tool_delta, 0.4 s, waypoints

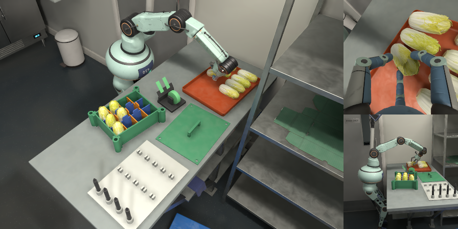R 279 1064 1331, -10 71 70, 71 55 -45, 48, tips 0 -28 145, 30 15 146, -30 15 146. Base. Camera 1152, 0 74 67, 100 -1 0

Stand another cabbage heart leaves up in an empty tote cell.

R502475494501499499485t500499502i493498498m508499498 B500500500
